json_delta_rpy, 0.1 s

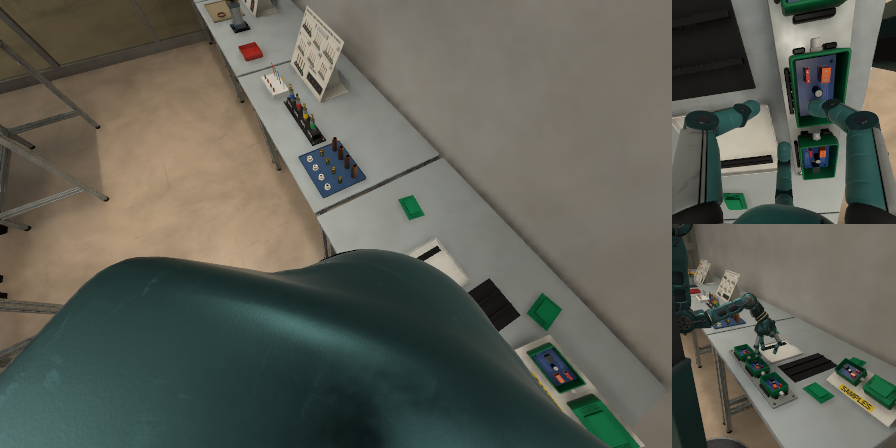R 266 -221 91, 0 0 -100, -27 96 0, 65, tips 0 -41 152, 35 20 152, -35 20 152. Base. Camera 85 28 859, 39 18 -90, 43 -90 0

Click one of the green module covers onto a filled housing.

{"base": {"forward": 20.6, "left": -0.5, "turn_left": -3.5}}
